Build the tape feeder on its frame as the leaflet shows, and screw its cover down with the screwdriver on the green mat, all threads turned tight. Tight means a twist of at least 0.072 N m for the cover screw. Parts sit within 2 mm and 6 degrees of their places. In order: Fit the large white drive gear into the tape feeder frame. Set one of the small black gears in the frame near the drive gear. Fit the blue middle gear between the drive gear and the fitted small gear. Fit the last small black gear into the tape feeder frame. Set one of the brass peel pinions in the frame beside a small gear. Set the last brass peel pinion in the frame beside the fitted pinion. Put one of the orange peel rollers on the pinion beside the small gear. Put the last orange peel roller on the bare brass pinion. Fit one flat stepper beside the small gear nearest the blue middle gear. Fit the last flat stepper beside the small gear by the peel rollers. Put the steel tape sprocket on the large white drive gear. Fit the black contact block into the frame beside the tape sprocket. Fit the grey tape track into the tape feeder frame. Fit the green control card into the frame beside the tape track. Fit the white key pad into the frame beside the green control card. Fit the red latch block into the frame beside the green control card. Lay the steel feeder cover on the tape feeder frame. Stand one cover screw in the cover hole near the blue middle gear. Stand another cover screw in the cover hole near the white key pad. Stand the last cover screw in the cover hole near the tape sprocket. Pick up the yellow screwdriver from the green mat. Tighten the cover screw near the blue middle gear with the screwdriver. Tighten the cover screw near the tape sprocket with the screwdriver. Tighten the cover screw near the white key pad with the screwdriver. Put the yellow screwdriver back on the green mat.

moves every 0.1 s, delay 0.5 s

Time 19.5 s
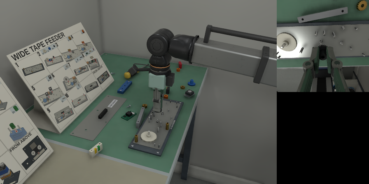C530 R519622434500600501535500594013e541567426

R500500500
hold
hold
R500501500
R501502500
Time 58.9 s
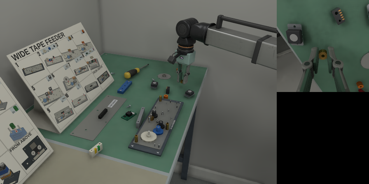C530 R549628498500600500424500565016e567573482

R463500437499495500500
R463500438499495500500
R463500437499495500500
R463500437500495501500
R463500438500496501500
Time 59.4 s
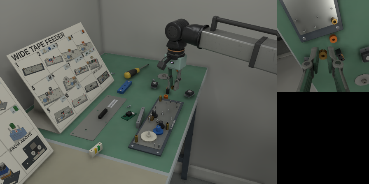C530 R534625473500600501419500559016e554570458

R466502443500496501500
R471505451499496500500
R481507467
R490507483
hold
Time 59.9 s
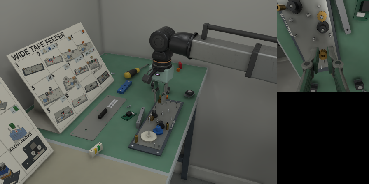C530 R520625450500600500416500554016e543570440

hold
hold
hold
R500500500
R500501500
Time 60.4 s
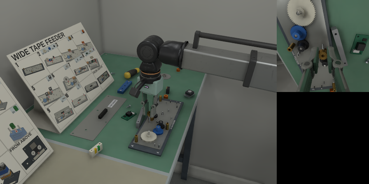C530 R511627434500600500414500550016e534571425

R500503500
R500504500
R500506500
R500506500
R500507500
R500507500
R500507500
R500507500
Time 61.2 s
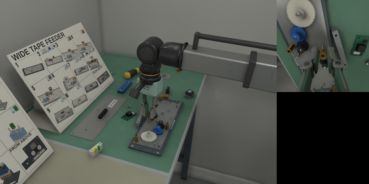C530 R511628434500600500414500550016e534573425

R500507500
R500507500
R500507500
R500507500
R500507500
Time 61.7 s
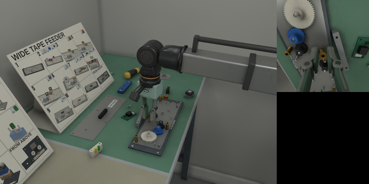C530 R511631434500600500414500550016e534575425

hold
hold
hold
hold
R500500500500500500510
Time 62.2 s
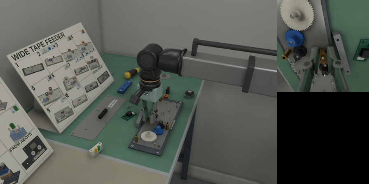C530 R511634434500600500414500550016e534577425

R500500500500500500506
hold
hold
R500498500
R500494500
R500487501
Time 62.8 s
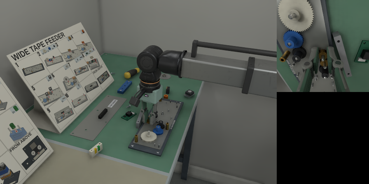C530 R511635434500600500414500550016e534578425

R501478502
R505474511500499500503
R511477525500498500500
R517484540500496500504
R521492551500495500500
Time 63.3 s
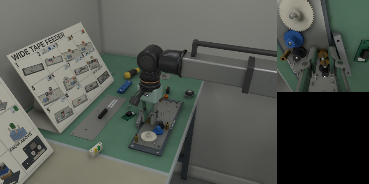C530 R511634434500600500414500550022e534578425

R524497555500494500500
R525499558501494500500
R525500559501493500504
R525500559501493500500
R524501557500494499500
